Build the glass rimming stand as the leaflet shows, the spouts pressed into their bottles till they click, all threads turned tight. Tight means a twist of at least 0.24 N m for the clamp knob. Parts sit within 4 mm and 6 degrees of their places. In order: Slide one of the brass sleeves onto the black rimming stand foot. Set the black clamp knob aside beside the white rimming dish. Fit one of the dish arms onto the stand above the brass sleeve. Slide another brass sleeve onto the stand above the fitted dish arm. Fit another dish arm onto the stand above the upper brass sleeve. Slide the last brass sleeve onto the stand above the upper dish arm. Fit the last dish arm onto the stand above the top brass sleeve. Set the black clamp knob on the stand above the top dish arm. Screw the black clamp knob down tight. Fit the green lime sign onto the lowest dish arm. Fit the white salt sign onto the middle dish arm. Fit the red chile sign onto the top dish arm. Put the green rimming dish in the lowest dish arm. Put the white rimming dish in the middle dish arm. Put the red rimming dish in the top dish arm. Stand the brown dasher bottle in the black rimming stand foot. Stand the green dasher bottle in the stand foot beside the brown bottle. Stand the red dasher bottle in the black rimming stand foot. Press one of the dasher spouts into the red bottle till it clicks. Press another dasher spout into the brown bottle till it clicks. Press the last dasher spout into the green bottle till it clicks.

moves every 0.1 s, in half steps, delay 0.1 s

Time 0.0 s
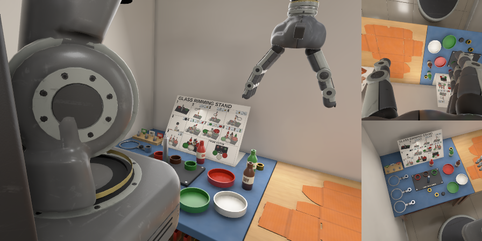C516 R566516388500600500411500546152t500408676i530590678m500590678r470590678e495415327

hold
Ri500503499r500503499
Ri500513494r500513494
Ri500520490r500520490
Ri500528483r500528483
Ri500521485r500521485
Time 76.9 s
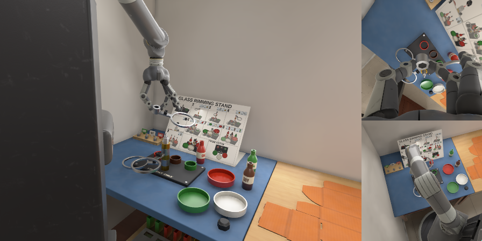C516 R476554491503600500598497518024t500477675i530597676m500524677r470595676e429426425

R530522441498562499500
R531524439498562499500e491504504
R528524440498560499500e491504507
R526520444499556497500e494504506
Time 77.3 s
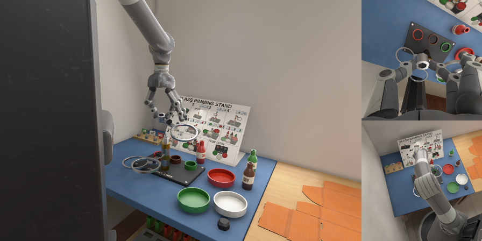C516 R483560477502600498595498470024t500477675i530597676m500524677r470595676e428426425

R527518451499550497500
R518522466498536499500
R508522482498518499500
R504512493498506499500
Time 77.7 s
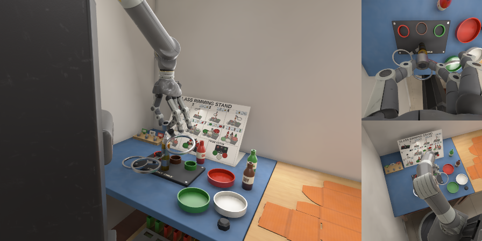C516 R487565468502600497580497440024t500477675i530597676m500524677r470595676e428428428

R501502498
hold
hold
R500500500500500500500
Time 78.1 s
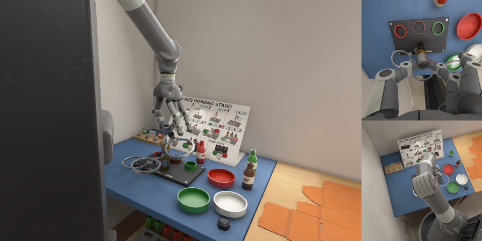C516 R488566468502600497579497439024t500477675i530597676m500524677r470595676e429428428

hold
hold
hold
R499502502490500506500
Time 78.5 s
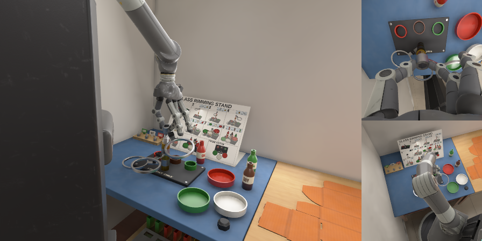C516 R488566468502600497579497439024t500477675i530597676m500524677r470595676e429428428

R500506504478498513500
R503512506474498517500
R503514506471498518500
R501514503475498515500
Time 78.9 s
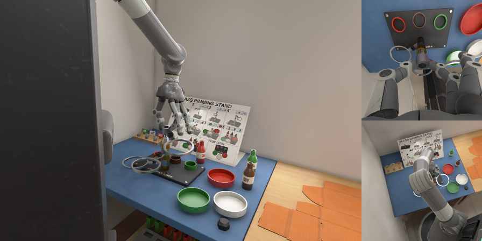C516 R488568468491597478580494441024t500477675i530597676m500524677r470595676e432437439

R501516503481498512500
R500518500489498507500
R500522500
R500526500
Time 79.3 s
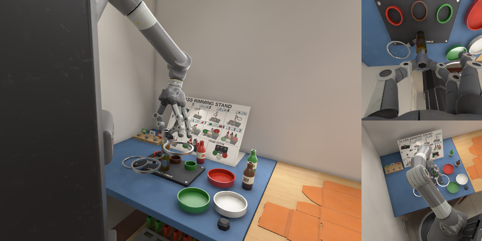C516 R488572468485594469582494442024t500477675i530597676m500524677r470595676e435444446

R500528500
R500530500
R500526500
hold
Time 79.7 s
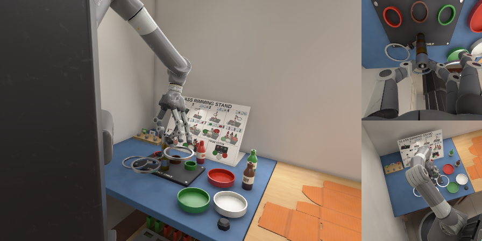C516 R488577468486594469582494443024t500477675i530597676m500524677r470595676e436447448

R500506500
hold
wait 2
R498504499500494500500
R498504499500488500500
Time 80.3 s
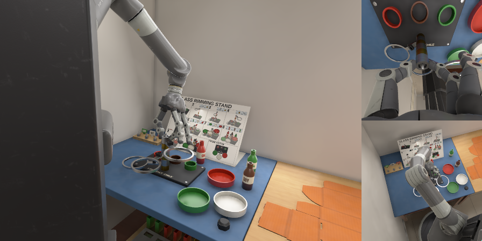C516 R488577468486594469582494443024t500477675i530597676m500524677r470595676e436447448

R500502500500492500500
R500502500t500519493i500499500m500467486
R500502500502500501500t500507498m500488497
R497500501t500499500i500501500m500501500
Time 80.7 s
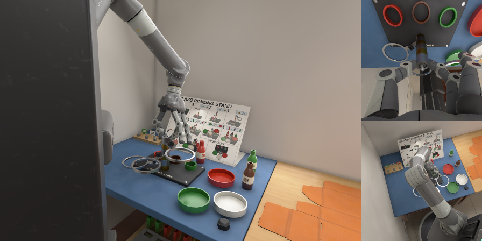C516 R488578468487594469585494447025t500477675i530596676m500524677r470595676e436447448

Rt500498500i500501500m500502500
Rt500497500m500502500
R500500500t500496500m500503500
Rt500492500i500513492m500505500r500514493
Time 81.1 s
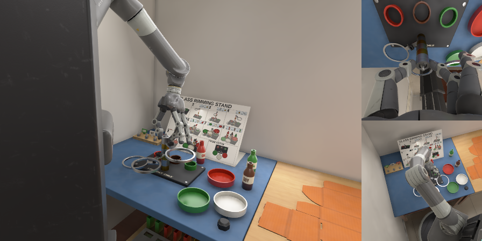C516 R487578469487594469585494447031t500474675i530597676m500528678r470595676e436447448

Ri500520487m500505500r500520489
Ri500520487m500502500r500522486
Ri500515490r500515489
R500486500t500498501i500509493r500510492
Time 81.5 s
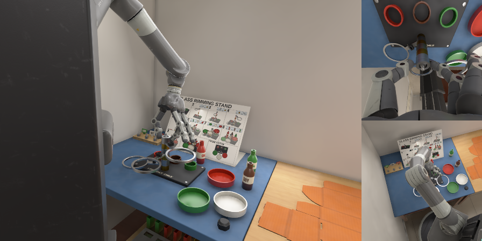C516 R487578469487594469585494447042t500467675i530617663m500533678r470616664e436447448

R501466498i500505496r500506495
R510448483501498498500i500503497r500504497
R524438459504494498500
R538454436506490497500r500501499
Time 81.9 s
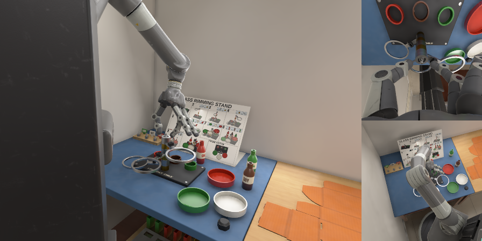C516 R489569466488595470586494449044t500465676i530623658m500532678r470624658e435439441

R547486421508488498500
R551510414508488498500
R554516413509486496500
R554516413509486496500
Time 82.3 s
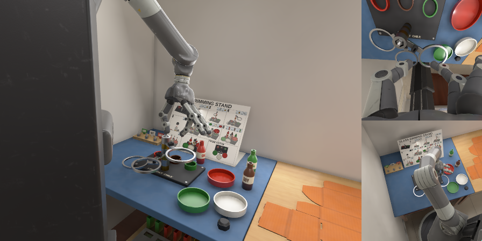C516 R500567449493597476590496456044t500465676i530625657m500532678r470624657e441432433

R552516412509486496500
R552516412509488496500
R552516412511488497500
R551516414511486497500
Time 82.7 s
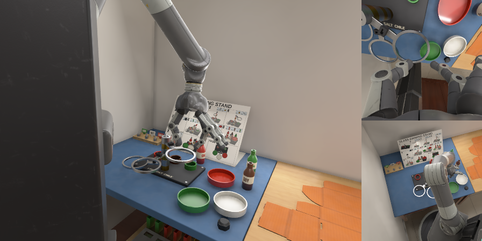C516 R512571429496598483594497466044t500465676i530625657m500532678r470624657e453428425

R554516413511486497500
R553516415511488497500
R551516414508488498500
R549520417508488498500
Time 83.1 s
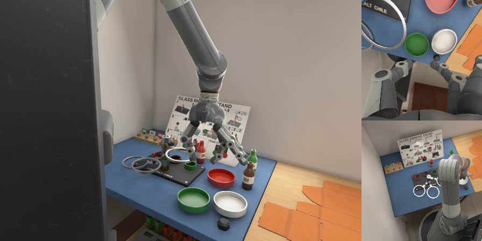C516 R524575410499600491597499476044t500465676i530625657m500532678r470624657e467427415

R548526424510488499500e567512458
R543540430510490499500
R536562442508492498500
R525578457505494499500
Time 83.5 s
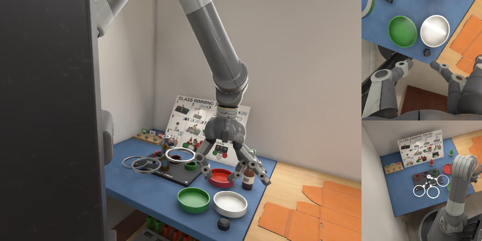C516 R535583394499600498599500484044t500465676i530625657m500532678r470624657e484432406

R513586478
R505580491501498498500
R500560500
R499536502
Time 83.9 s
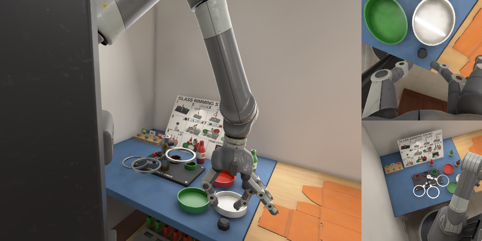C516 R538601389499600500599501487044t500465676i530625657m500532678r470624657e498443403

R499514502
hold
hold
hold
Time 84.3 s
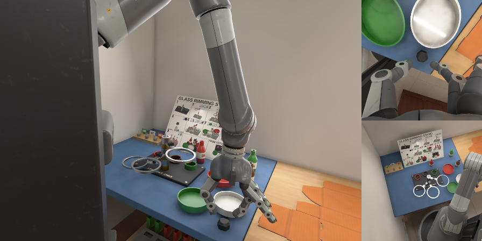C516 R537604390500600500599500487044t500465676i530625657m500532678r470624657e500444402

hold
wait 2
R502514501
R503528502
R502536501
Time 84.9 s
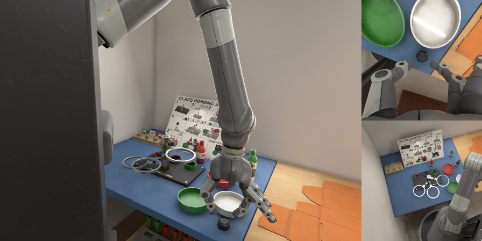C516 R538606390500600500599500487044t500465676i530625657m500532678r470624657e502446402

R502538501
R500532500
R500522500t500505500m500496500
R500512500t500506500m500495500
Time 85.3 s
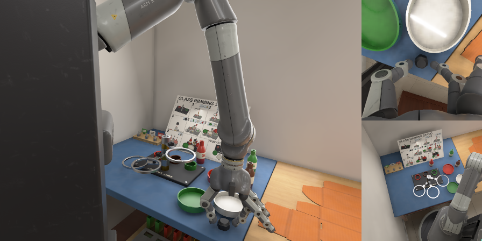C516 R538613390499600500599500487043t500466676i530625657m500532678r470624657e507452401

hold
R500502500t500506500m500495500
Rt500506500m500495500
Rm500495500
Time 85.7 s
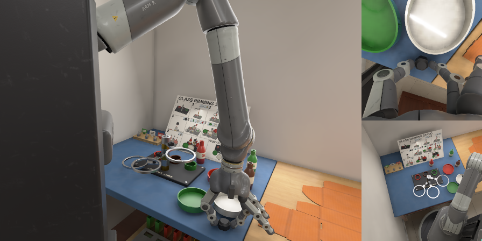C516 R538614390499600500599501487032t500471677i530625657m500526678r470624657e507452401

Rt500504499i500499501m500495499
R500500500t500508497i500494505m500488496r500494505
R500484500t500513495i500493506m500480493r500493506
R500460500500496500500t500513495i500492506m500479492r500492506
R500430500500482500500t500514495i500492506m500478492r500492506
